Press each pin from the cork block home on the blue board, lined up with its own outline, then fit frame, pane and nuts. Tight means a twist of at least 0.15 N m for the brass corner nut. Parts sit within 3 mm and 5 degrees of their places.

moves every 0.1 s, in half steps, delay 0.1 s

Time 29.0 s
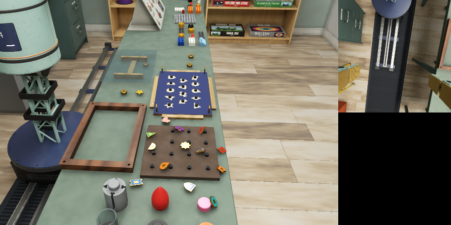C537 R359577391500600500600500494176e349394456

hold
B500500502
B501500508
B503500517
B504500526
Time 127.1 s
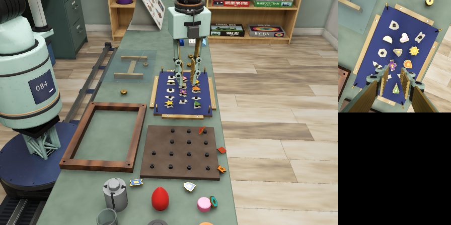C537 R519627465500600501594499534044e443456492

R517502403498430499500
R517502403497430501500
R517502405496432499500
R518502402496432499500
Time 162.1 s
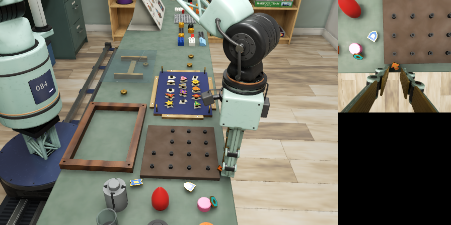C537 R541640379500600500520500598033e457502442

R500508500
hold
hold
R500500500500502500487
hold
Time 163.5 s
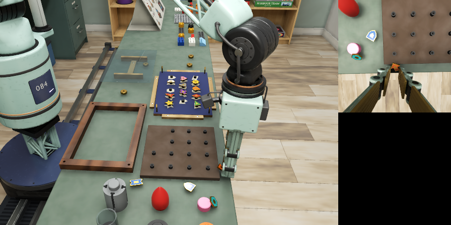C537 R541639379500600500521500598023e456500442

R500474500
R500484500
R500492500
hold
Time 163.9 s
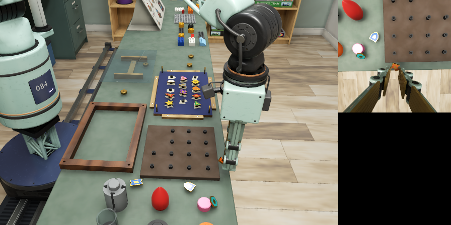C537 R541634379500600500521500598023e455499443

hold
R494482504
R483466510
R455466531500504500500
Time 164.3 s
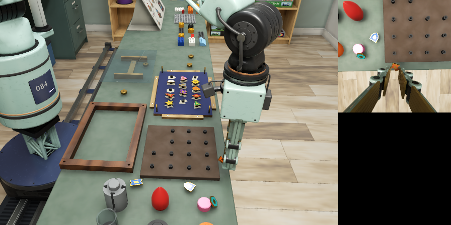C537 R540631379500600500521500598023e453495444

R427482553500508500500
R406490568502512501500
R397492573504516501500
R397500575503518503500
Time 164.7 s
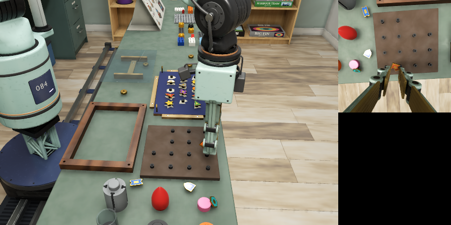C537 R523627391502600498528501596023e441474452

R396498577504518506500
R396500577504520506500
R395500574504522506500
R395500574505522504500
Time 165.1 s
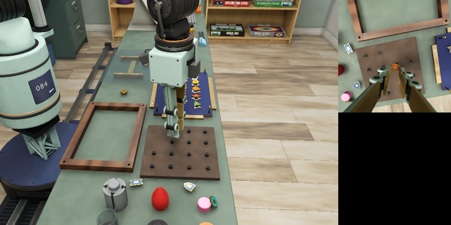C537 R500627407502600498542501591023e430458461

R397500575505522504500
R397500575505522504500
R397500575504520506500
R397500575504520506500
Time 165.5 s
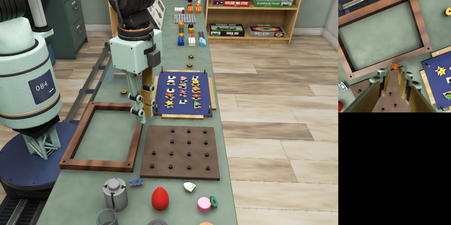C537 R477627423503600498557500582023e418446469

R396500577504520506500
R397500575505518504500
R399500574505516504500
R408504567505514504500
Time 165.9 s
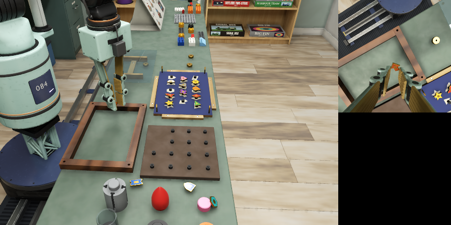C537 R454627440502600499568499574023e407438476

R421508557502510505500
R449516536502506505500
R475520518
R493516506
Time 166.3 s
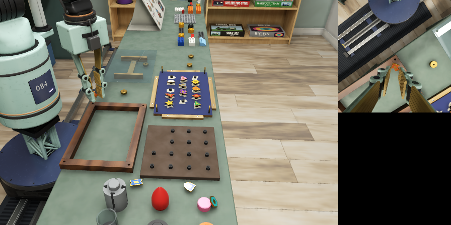C537 R439630450502600499573500569023e404436478

R500506500
hold
hold
R501510498
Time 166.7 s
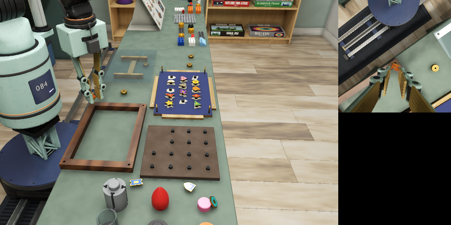C537 R439631451500600500573500569023e405436477

R501522498
R503524499
R500518500
R500514500
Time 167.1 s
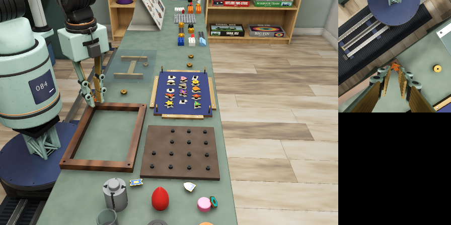C537 R439635450500600500573500569023e409439475

R501512498
R500506500
R500502500500500500513
hold
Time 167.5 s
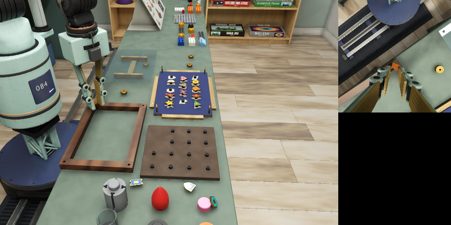C537 R439637450500600500573500569023e410440473

hold
hold
hold
hold
hold
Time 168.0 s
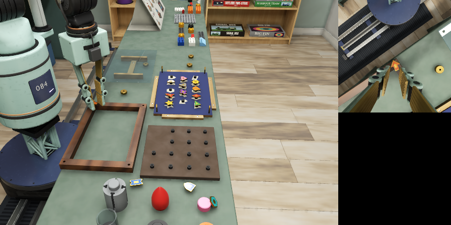C537 R439637450500600500573500569037e410440473

hold
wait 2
R500496500
R500490500
R500478500
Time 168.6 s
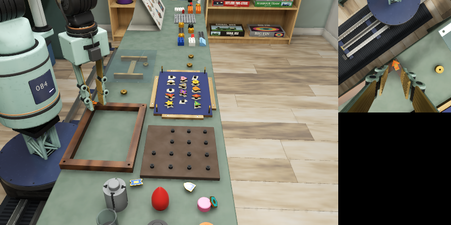C537 R439636450500600500573500569036e409439474

R500470500500502500500
R497470503500514500500
R494476504500528500500
R494484504500542500500
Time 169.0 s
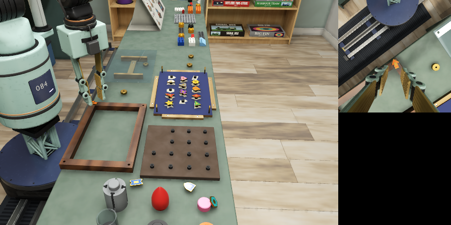C537 R439630451500600499577500563037e404435478

R494490504502554501504
R493494506502558501500
R493496506500560500500
R493498506500560500500
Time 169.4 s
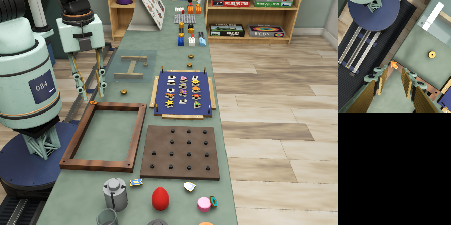C537 R437628452500600500596500527041e402434480

R491498507500558500500
R490500509500556500500
R491500507502552501500
R494500504502530501500
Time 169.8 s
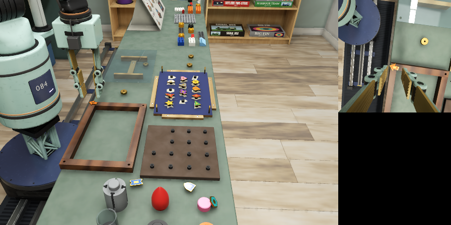C537 R435628453500600500599500483040e401433481

R497500501
R500500500500500500500
hold
hold
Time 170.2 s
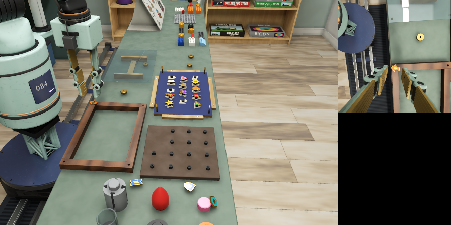C537 R435628454500600500597500475041e401433480

hold
R501514503500502500500
R503530503500504500500
R504536501
R499530502500502500500
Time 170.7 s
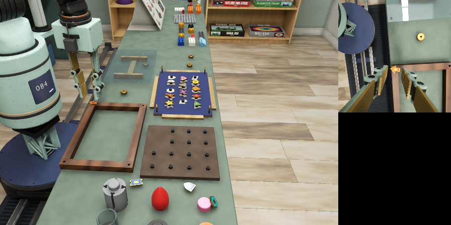C537 R435632454500600500596500473041e405436477

R499524502
R500518500
R500508500
hold
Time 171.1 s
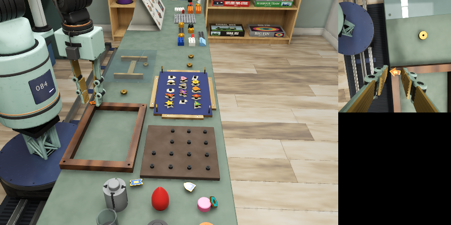C537 R435637454500600500596500472040e409439475

hold
R500502500500500500460
R500500500
hold
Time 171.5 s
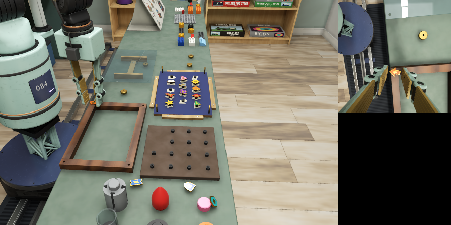C537 R435637454500600500596500472033e409439475

hold
hold
hold
R500496500
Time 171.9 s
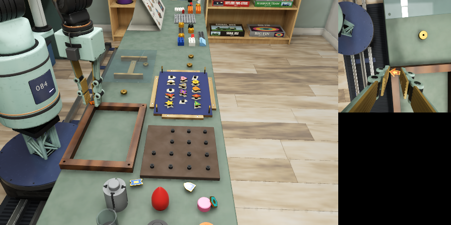C537 R435637454500600500596500472030e409439475

R500490500
R500478500
R500468500
R500466500
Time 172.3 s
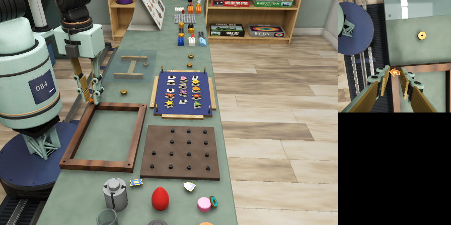C537 R435632454500600500596500472030e405436478

R500474500
R500484500501500503500
hold
hold
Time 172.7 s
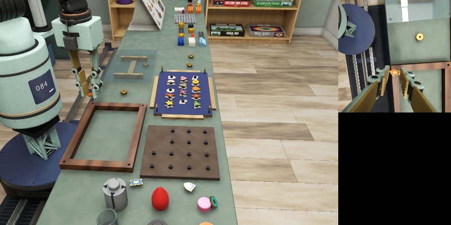C537 R435628454499600500596501472030e402434480

hold
hold
R514492502500498500500
R533484503500494500500
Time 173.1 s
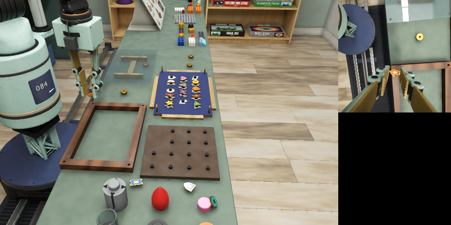C537 R436628454499600500596501473030e402434481

R563486504500484500500
R591496504501474498500
R611500508501466498500
R620500507501460498500
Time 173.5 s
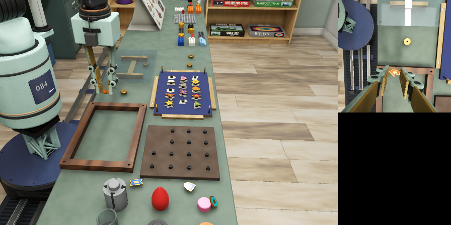C537 R454626455498600500600502491030e410436484

R624500509501454496500
R626502510502452494500
R626500510500450494500
R624500507500452494500
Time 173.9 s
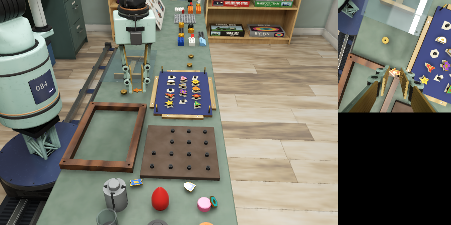C537 R481626457497600500596503526030e424443487

R624500507502454494500
R622504508502458494500
R607512507500466494500
R588520505500474494500
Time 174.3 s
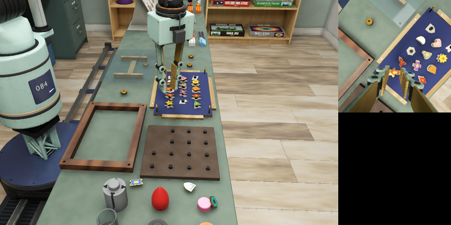C537 R507627459497600500584503555030e438453489

R553528502500486494500
R520530499500494494500
R503518499
hold
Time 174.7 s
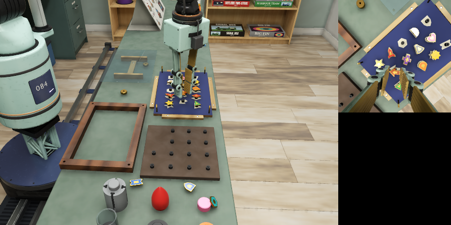C537 R514632460500600500579500561030e443457488

hold
R500502500
R500502500
hold
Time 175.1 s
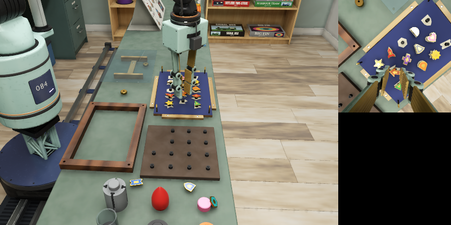C537 R514632460500600500580500561030e443457488

R500506500
R500516500
R500522500
R500518500
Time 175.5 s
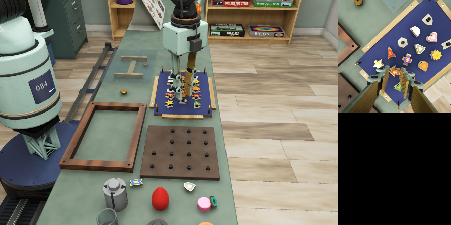C537 R514635460500600500580500561030e445459487

R500514500
R500512500
R500512500
R500514500
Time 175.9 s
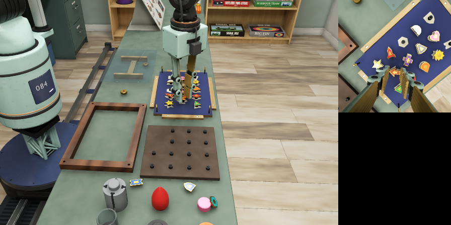C537 R514636460500600500580500561030e446459487

R500518500
R500518500
R500518500
hold
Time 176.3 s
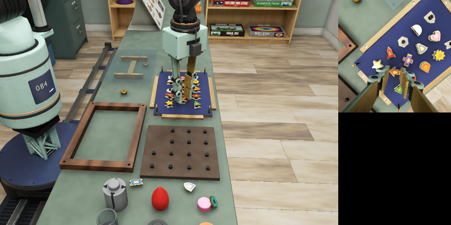C537 R514638460500600500580500561030e446460487

hold
R500506500
R500502500500500500510
R500502500500500500507
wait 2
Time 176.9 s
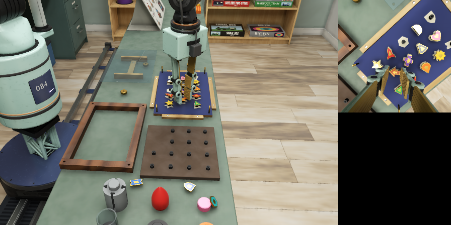C537 R514638460500600500580500561040e446460487

R500496500
R501480498
R499460491500498500500
R498450462498482499500
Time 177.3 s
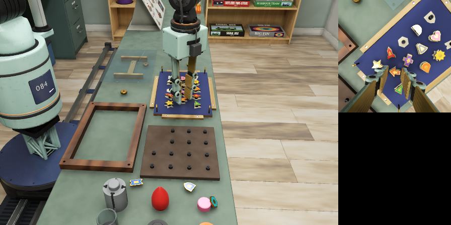C537 R514635459500600500579500561037e444458487

R498454430499466502500
R498474402499452502497
R498492387500440500500
R497502384500434500500
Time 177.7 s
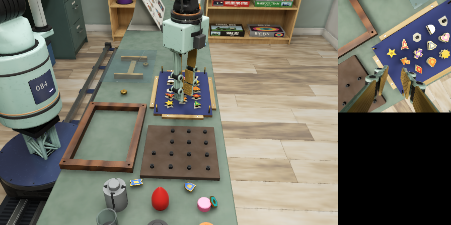C537 R514627443500600500558500581034e440458478

R498502387497434501500
R498500392496434500500
R497500395494432500500
R496500397494432498500
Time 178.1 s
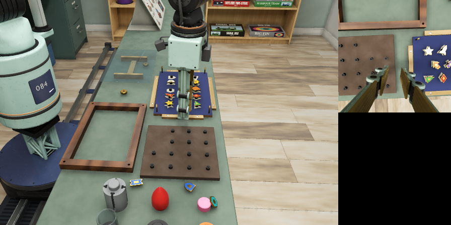C537 R513627419500600500511500599034e439464464

R498502398496432500500
R498502393496432500500
R498502392496432500500
R496500386496434500500
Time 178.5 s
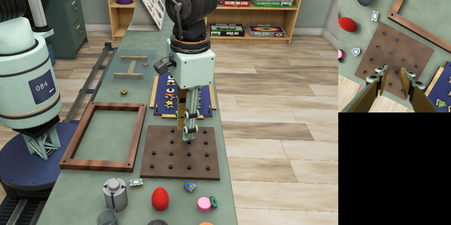C537 R513627396500600500459500591034e439472452

R500502382496436500500
R498506387494444498500
R497512402494456498500
R498520436494474498500
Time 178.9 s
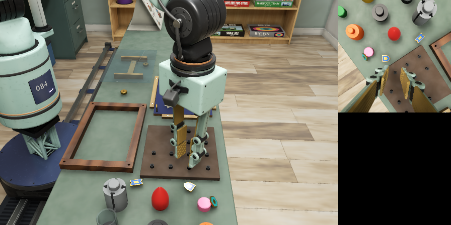C537 R512628371500600499423501564034e438482438

R502526468
R502518490496498500500
hold
hold
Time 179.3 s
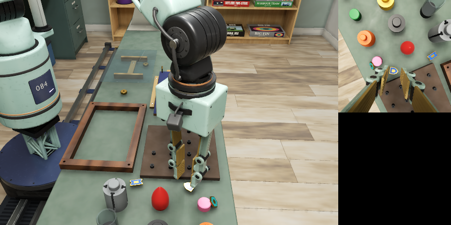C537 R512632364500600498418501557034e439486436

hold
R502514501
R502528501
R502536501
